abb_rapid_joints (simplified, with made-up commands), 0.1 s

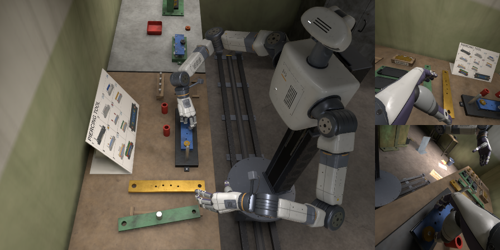R joints 53 54 -68 99 100 -64 -63, 475 -184 76, 2 0 -100, -10 99 0, 54, tips -1 10 122, 24 79 126, 7 80 125, -10 40 66, -22 39 60. L joints 9 39 9 115 72 -70 38, 522 253 226, 6 -77 -64, -100 -9 0, 96, tips 15 12 123, 21 -106 124, 4 -106 125, -13 -107 122, -28 -104 102. Torso joints 733. Base. Camera 788 676 1219, -21 -58 -79, -96 28 4
T_ROB_R: MoveAbsJ [52.7,53.8,-67.7,99.3,99.9,-63.8,-63.0], v10, fine, tool0;
T_ROB_R: g_MoveTo 54.0;
T_ROB_R: Set_thumb [-1.3,10.5,122.5];
T_ROB_R: Set_index [23.6,79.1,125.8];
T_ROB_R: Set_middle [6.5,79.9,125.2];
T_ROB_R: Set_ring [-9.9,40.2,65.9];
T_ROB_R: Set_little [-21.5,39.3,59.8];
T_ROB_L: MoveAbsJ [8.7,39.1,8.8,115.5,71.9,-69.9,37.7], v10, fine, tool0;
T_ROB_L: g_MoveTo 96.0;
T_ROB_L: Set_thumb [15.0,12.0,123.1];
T_ROB_L: Set_index [21.1,-105.6,124.2];
T_ROB_L: Set_middle [4.0,-106.2,125.3];
T_ROB_L: Set_ring [-12.5,-106.9,121.5];
T_ROB_L: Set_little [-28.1,-104.4,102.2];
Set_torso [732.8];
Set_base [0.0,0.0,0.0];

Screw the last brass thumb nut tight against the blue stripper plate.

T_ROB_R: MoveAbsJ [52.3,54.2,-67.9,100.3,99.1,-63.2,-60.8], v50, fine, tool0;
T_ROB_R: g_MoveTo 64.9;
T_ROB_R: Set_thumb [31.8,0.0,123.0];
T_ROB_R: Set_index [23.5,79.7,125.9];
T_ROB_R: Set_little [-21.1,39.4,59.1];
T_ROB_L: MoveAbsJ [8.4,39.2,9.1,116.2,71.8,-69.9,38.0], v30, fine, tool0;
Set_base [0.0,-0.1,0.0];
